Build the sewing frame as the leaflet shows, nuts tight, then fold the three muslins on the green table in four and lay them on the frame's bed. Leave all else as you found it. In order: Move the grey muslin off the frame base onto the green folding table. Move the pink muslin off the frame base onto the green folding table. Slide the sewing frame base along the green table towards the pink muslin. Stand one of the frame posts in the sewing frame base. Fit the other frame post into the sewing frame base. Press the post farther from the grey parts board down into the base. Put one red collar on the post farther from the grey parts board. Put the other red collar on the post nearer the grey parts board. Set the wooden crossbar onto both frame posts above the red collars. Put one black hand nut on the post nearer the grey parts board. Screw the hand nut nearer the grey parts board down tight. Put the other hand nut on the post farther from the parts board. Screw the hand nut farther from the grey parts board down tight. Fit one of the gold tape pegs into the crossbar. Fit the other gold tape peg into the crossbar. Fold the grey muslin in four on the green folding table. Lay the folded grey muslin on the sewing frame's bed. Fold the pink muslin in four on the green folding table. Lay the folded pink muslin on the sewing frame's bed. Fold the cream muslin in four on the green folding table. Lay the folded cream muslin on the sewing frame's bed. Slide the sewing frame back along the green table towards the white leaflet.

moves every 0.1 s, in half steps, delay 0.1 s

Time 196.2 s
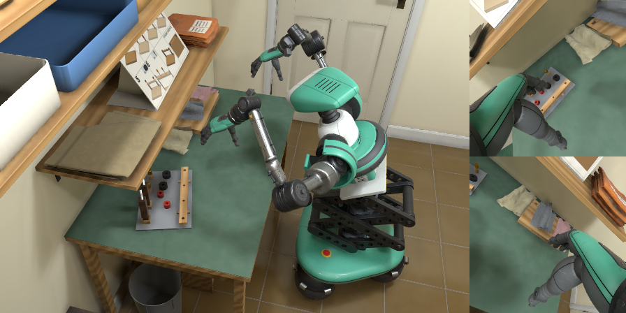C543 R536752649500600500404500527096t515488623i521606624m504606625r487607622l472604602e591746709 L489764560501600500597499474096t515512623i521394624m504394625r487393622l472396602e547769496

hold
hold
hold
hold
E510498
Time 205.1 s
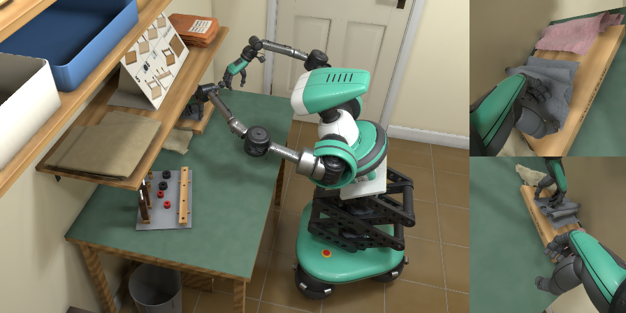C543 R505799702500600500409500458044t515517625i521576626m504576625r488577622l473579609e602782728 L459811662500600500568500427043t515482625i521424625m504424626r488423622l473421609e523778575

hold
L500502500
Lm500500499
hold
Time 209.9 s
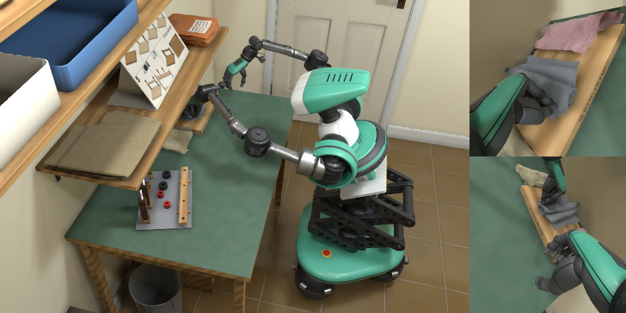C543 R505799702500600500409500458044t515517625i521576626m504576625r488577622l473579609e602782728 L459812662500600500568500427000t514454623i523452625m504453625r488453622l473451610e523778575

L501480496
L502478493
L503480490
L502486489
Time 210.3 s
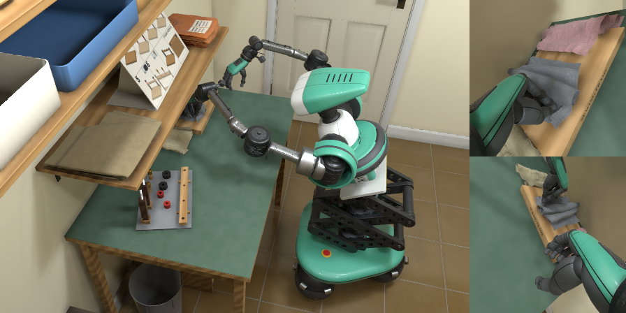C543 R505799702500600500409500458044t515517625i521576626m504576625r488577622l473579609e602782728 L459809661500600500568500427000t514453623i523452625m504454625r488453622l473451610e523777574

L501490485e496488482
L501492480
L502494476t501504501i498498500m500496500r500496500l500496500
L501494474
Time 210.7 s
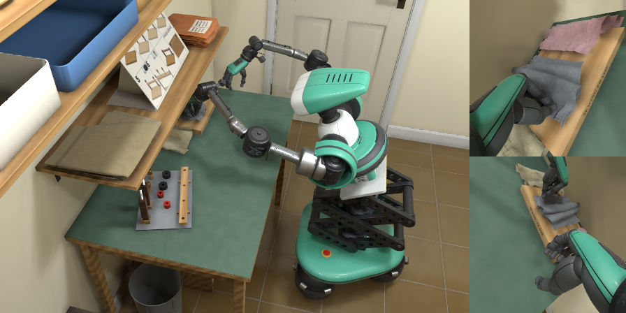C543 R505799702500600500409500458044t515517625i521576626m504576625r488577622l473579609e602782728 L459806658500600500568500427000t514453623i523452625m504454625r488453622l473451610e522775571

L499496475t501503501i498499500
L499498479t502486495i498510496m500502498
L500500489t502490497i499508497m500501499
Lt501500500i499504499m500499501
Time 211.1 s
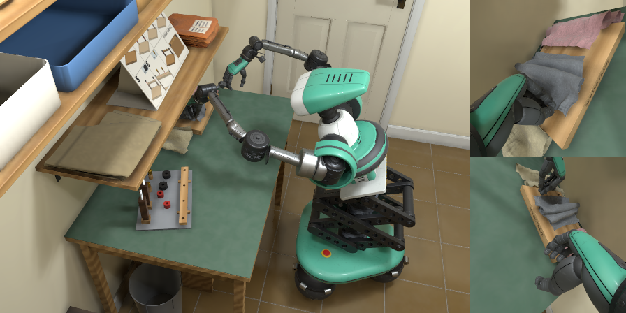C543 R505799702500600500409500458044t515517625i521576626m504576625r488577622l473579609e602782728 L459806653500600500568501427000t514454623i522447626m504451625r488449622l473447610e521775565

L502500499t501502500i499503499
Lt500502500i499503499m500499501
Li500503499
Lt500500499m499498500
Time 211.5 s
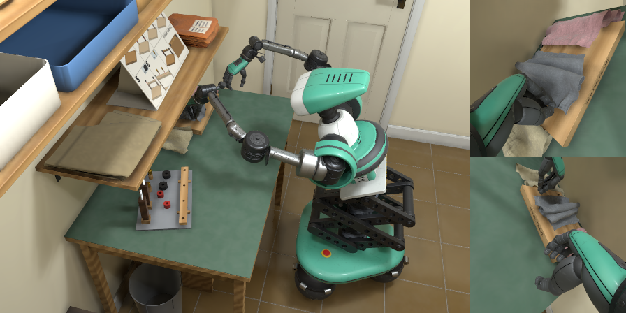C543 R505799702500600500409500458044t515517625i521576626m504576625r488577622l473579609e602782728 L459806653500600500568500427000t514455623i522447626m504451625r488449622l473447610e521775564

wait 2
Lt500499500
Lt500502500i500499500m499497501r500497500l499497501
L501498502t500517502i502484502m498485502r499487501l497485502
L499498503500498500500t500533502i502472502m498469503r499470501l498473502
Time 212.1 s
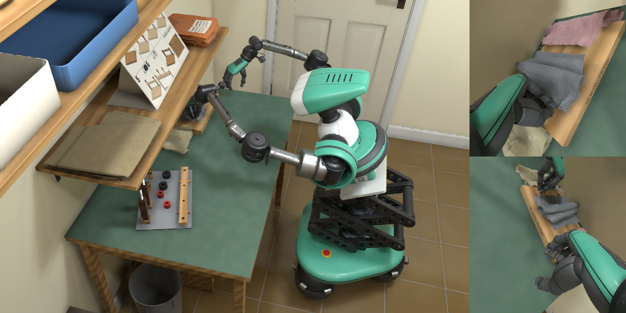C543 R505799702500600500409500458044t515517625i521576626m504576625r488577622l473579609e602782728 L459806653500600500568500427000t514456623i522448626m503449625r488449622l473446610e521775564

L499498504500496500500t501535500i500471500m500468500r500468500l500471499
L499498504t501524499i498482498m502479498l501482498
L499498504500496500500i498488498m503490498r501489498l503492498
L499498503i499494499
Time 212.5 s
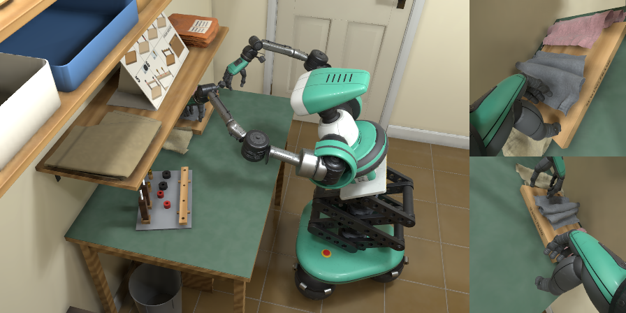C543 R505799702500600500409500458044t515517625i521576626m504576625r488577622l473579609e602782728 L459806653500600500569500428058t515490624i523419627m502416627r487416623l472418611e521775566

L499498503501496502500l501495499
L499498504501496502500l500496499
L499498504500496500500t500499500i499500499m500500499
L499498504500496500500
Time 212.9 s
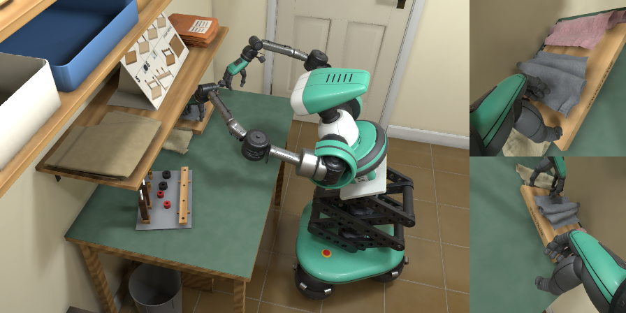C543 R505799702500600500409500458044t515517625i521576626m504576625r488577622l473579609e602782728 L458806654499600501571501430066t515494624i522413626m504413626r488412621l473413610e521775567

L499498504500496500500t500499501
L499498504501496502500
L499498504501496502500
L499498504500496500500
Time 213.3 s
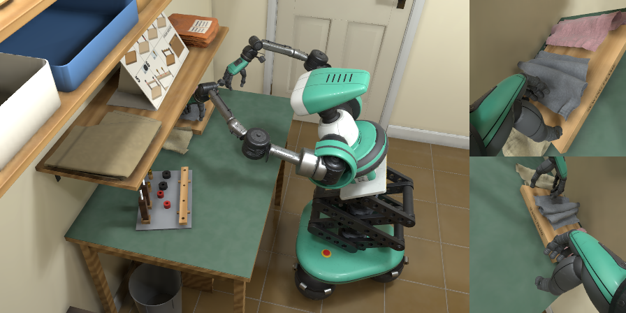C543 R505799702500600500409500458044t515517625i521576626m504576625r488577622l473579609e602782728 L458805655499600500573501432065t515493624i521413625m504413625r488412621l473411609e521775568

L499498504500496500500
L499498504502496499500
L499498504503496501500
L499500504
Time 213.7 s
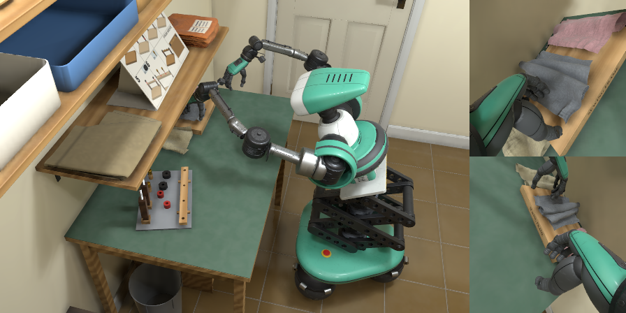C543 R505799702500600500409500458044t515517625i521576626m504576625r488577622l473579609e602782728 L458805656499600501575501434065t515493625i521413625m504413625r488412621l473411609e522774569

L499500503500498500500
hold
hold
L502498499
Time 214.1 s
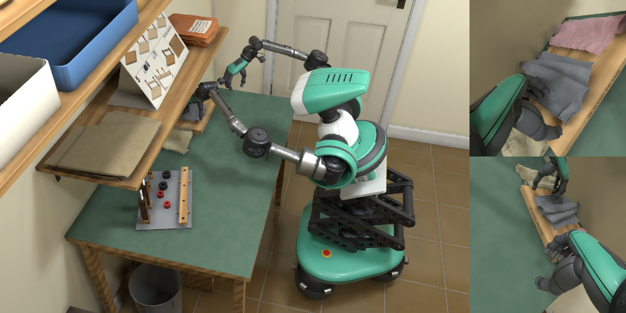C543 R505799702500600500409500458044t515517625i521576626m504576625r488577622l473579609e602782728 L458805657499600501576502435065t515493625i521413625m504413625r488412621l473411609e522774570

hold
hold
L495500510501496502500
L493500522501494502500
L491504527501492502500
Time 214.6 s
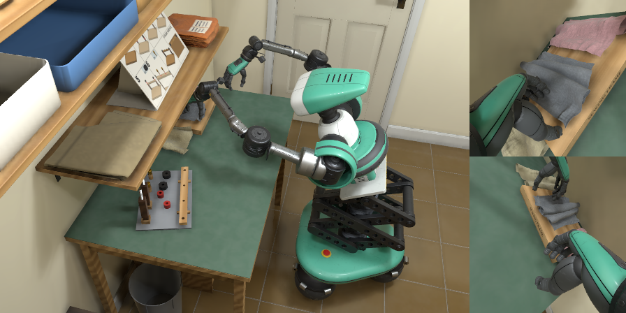C543 R505799702500600500409500458044t515517625i521576626m504576625r488577622l473579609e602782728 L457805658498600502577502437065t515493625i521413625m504413625r488412621l473411609e522774571

L492506524501492502500
L493510517501492502500
L498510511501492502500
L499514504
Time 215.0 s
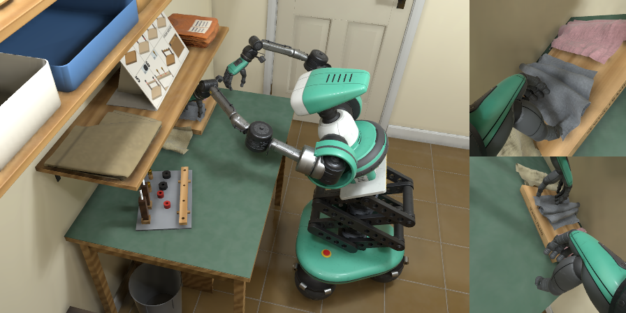C543 R505799702500600500409500458044t515517625i521576626m504576625r488577622l473579609e602782728 L456807663498600502581503441065t515493625i521413625m504413625r488412621l473411609e525775578

L500516500
hold
hold
hold
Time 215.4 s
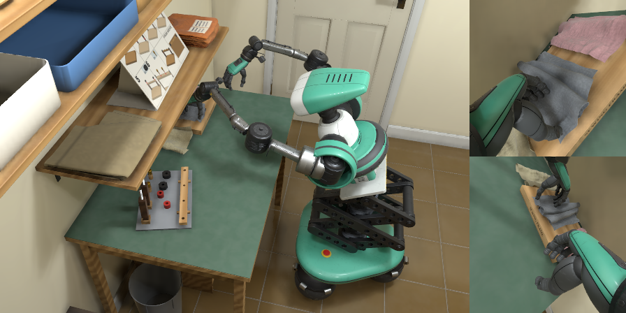C543 R505799702500600500409500458044t515517625i521576626m504576625r488577622l473579609e602782728 L455810663497600502581504442065t515493625i521413625m504413625r488412621l473411609e525776578

hold
L500504500
L500508500
L500510500
L500508500
L502508499
